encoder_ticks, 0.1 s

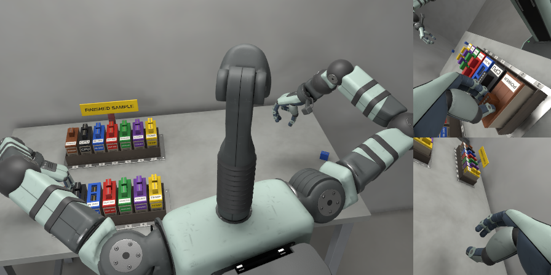R joints 154 81 45 106 67 -16 -89, 450 -384 1071, 0 0 -100, 88 48 0, 29, tips 12 19 104, 20 60 105, 5 60 105, -9 34 55. L joints 112 35 24 57 11 -76 -135, 542 312 955, 5 -3 -100, 29 96 -1, 9, tips 13 -28 104, 20 -49 104, 5 -49 105, -9 -36 47. Torso joints 754. Base. Camera -406 248 1873, 70 -30 -64, -40 -92 0
3795,2967,2561,3251,2813,1868,1032,29,12,19,104,20,60,105,5,60,105,-9,34,55,3322,2442,2324,2700,2178,1184,513,9,13,-28,104,20,-49,104,5,-49,105,-9,-36,47,754,0,0,2048

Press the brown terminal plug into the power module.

3802,3025,2549,3267,2833,1976,1093,29,12,18,104,20,60,105,5,60,105,-9,34,55,3331,2443,2319,2713,2180,1186,516,5,12,-27,104,20,-49,105,5,-49,105,-9,-36,47,753,0,0,2048
